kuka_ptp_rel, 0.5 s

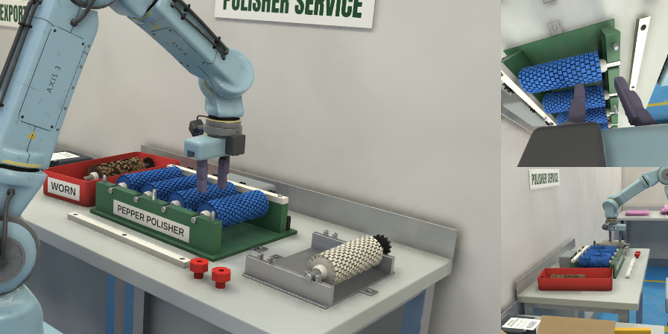R joints 15 13 9 111 -20 64 69, 480 -49 116, 2 0 -100, -100 2 -2, 41. Torso joints 428. Camera -361 -811 404, 75 62 -22, 65 -76 7

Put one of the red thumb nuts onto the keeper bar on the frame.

PTP_REL {A1 9.15, A2 -7.92, A3 -5.61, A4 13.97, A5 3.97, A6 -7.28, A7 -12.80}
